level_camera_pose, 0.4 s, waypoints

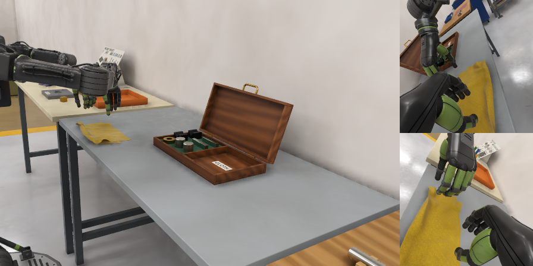R -381 403 1601, 0 100 8, -19 -8 98, 40, tips 15 19 124, 21 74 125, 4 75 125, -13 75 122, -28 77 110. L -514 401 1668, 7 100 -5, -78 9 62, 40, tips 15 -20 124, 21 -74 125, 4 -74 125, -12 -75 122, -28 -77 109. Base. Camera 522, 1 29 96, 100 -4 0
R405601650500600508481492598040t500500500i500500500m500500500r500500500l500500500 L372600667507600495422509562040t500500500i500500500m500500500r500500500l500500500 B500500500

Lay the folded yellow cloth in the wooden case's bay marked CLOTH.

R407598657500600500450500586041 L374598664500600499450501587040
